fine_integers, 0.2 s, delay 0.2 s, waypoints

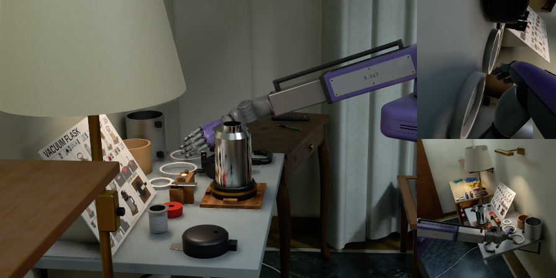R 750 348 33, 80 28 -53, -31 95 3, 93, tips 15 -24 115, 21 119 110, 4 120 113, -13 121 110, -29 115 87. Base. Camera -707 1891 694, 64 -71 -28, -75 -66 -4
75018,34812,3251,-3211,21157,2155,9310,1539,-2436,11510,2125,11858,10961,380,12006,11306,-1256,12053,10970,-2893,11527,8744,0,0,0

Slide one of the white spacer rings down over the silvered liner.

74945,34769,3183,-3193,21227,2100,9310,1506,-2693,11444,2120,11891,10935,376,11985,11355,-1260,12051,10973,-2865,11557,8713,-5,-6,-4
